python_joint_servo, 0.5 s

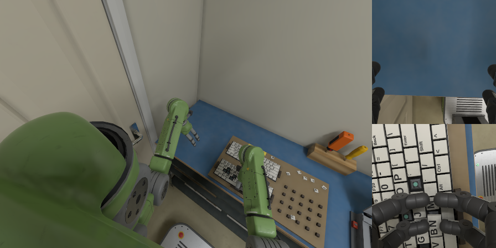R joints -27 -7 57 45 123 128 -15, 469 -56 31, -3 -22 -97, -99 10 0, 4, tips 18 -12 129, 18 8 129, -18 14 131, -18 -14 131. L joints 21 -25 77 60 48 -124 114, 489 332 134, 21 0 -98, 0 -100 0, 126, tips 18 74 147, 18 -74 147, -18 -74 147, -18 74 147. Torso joints 797. Base. Camera 97 46 791, 53 38 -75, 58 -81 0
right.servo_j([-0.465, -0.118, 0.996, 0.780, 2.154, 2.226, -0.254])
right.gripper.move(0.004)
right.move_thumb(0.018, -0.012, 0.129)
right.move_index(0.018, 0.008, 0.129)
right.move_middle(-0.018, 0.014, 0.131)
right.move_ring(-0.018, -0.014, 0.131)
left.servo_j([0.361, -0.444, 1.341, 1.043, 0.831, -2.166, 1.986])
left.gripper.move(0.126)
left.move_thumb(0.018, 0.074, 0.147)
left.move_index(0.018, -0.074, 0.147)
left.move_middle(-0.018, -0.074, 0.147)
left.move_ring(-0.018, 0.074, 0.147)
torso.move(0.797)
base.move(0.000, 0.000, 0.000)

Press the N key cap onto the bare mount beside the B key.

right.servo_j([-0.461, -0.117, 0.993, 0.781, 2.156, 2.223, -0.252])
right.gripper.move(0.000)
right.move_thumb(0.018, -0.010, 0.128)
right.move_index(0.018, 0.005, 0.128)
right.move_middle(-0.018, 0.006, 0.127)
right.move_ring(-0.018, -0.006, 0.127)
